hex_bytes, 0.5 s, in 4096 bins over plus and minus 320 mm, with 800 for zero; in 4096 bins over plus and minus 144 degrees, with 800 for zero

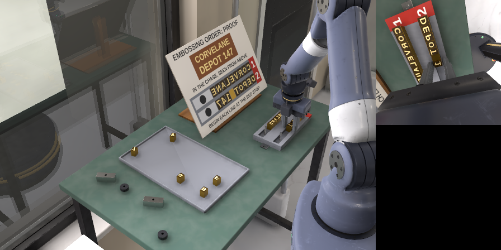R 330 839 1118, 9 99 11, 78 0 -63, 27. Base. Camera 874, -1 60 80, 100 2 0

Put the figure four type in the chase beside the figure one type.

6C46D55FC7FC7FD8C4B4D800800800
